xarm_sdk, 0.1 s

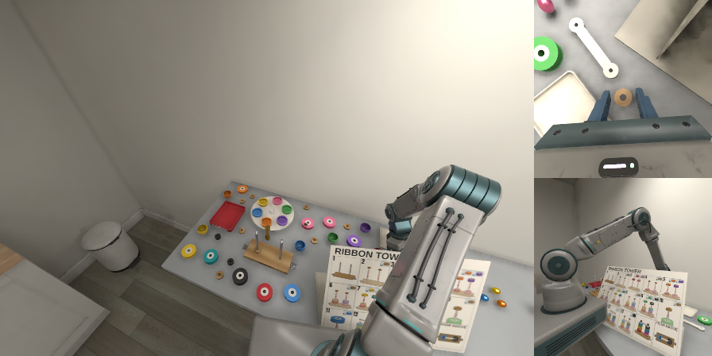R 461 -321 15, -35 -30 -89, -66 75 1, 42. Base. Camera 7 161 779, 75 10 -65, 13 -99 0
arm.set_servo_cartesian([461.3, -320.5, 15.4, 179.4, -27.1, -138.1])
arm.set_gripper_position(323)
base.move(0.0, 0.0, 0.0)

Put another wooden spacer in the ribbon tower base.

arm.set_servo_cartesian([461.2, -320.4, 15.1, 179.3, -27.1, -138.1])
arm.set_gripper_position(14)
